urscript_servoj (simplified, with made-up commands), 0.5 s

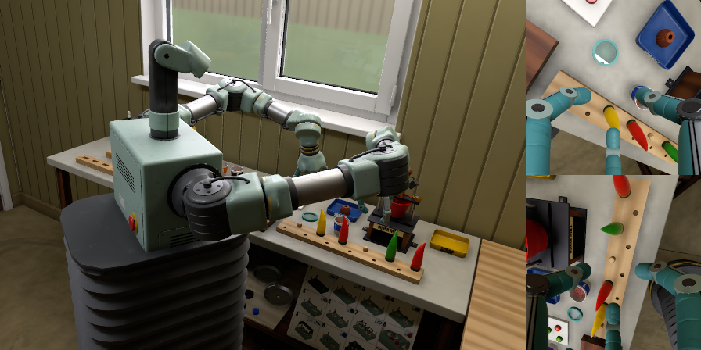R joints 102 21 -106 74 -109 85 21, 644 -110 190, 23 5 -97, -96 -12 -23, 59, tips 0 -37 147, 32 18 146, -33 19 146. L joints 101 28 -108 92 -120 85 49, 596 143 157, 27 3 -96, 95 13 27, 59, tips 0 38 147, 32 -19 147, -32 -19 147. Torso joints 384. Base. Camera -272 -885 809, 49 76 -42, 86 -51 7
right: servoj([1.7845, 0.3584, -1.8552, 1.2879, -1.9048, 1.4764, 0.3654])
right: rq_move(150)
right: set_thumb([0.000, -0.037, 0.147])
right: set_index([0.032, 0.018, 0.146])
right: set_middle([-0.033, 0.019, 0.146])
left: servoj([1.7697, 0.4832, -1.8873, 1.6081, -2.1005, 1.4816, 0.8537])
left: rq_move(149)
left: set_thumb([0.000, 0.038, 0.147])
left: set_index([0.032, -0.019, 0.147])
left: set_middle([-0.032, -0.019, 0.147])
set_torso([0.384])
set_base([0.000, 0.000, 0.0000])

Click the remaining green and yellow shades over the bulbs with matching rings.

right: servoj([1.6562, 0.3250, -1.8342, 0.9529, -1.7901, 1.3780, -0.2576])
right: rq_move(149)
right: set_thumb([0.000, -0.037, 0.146])
right: set_index([0.033, 0.018, 0.147])
left: servoj([1.7300, 0.2540, -1.8724, 1.4923, -2.1540, 1.6230, 1.2423])
left: set_index([0.032, -0.018, 0.147])
left: set_middle([-0.033, -0.019, 0.147])
set_base([0.000, 0.000, 0.0002])
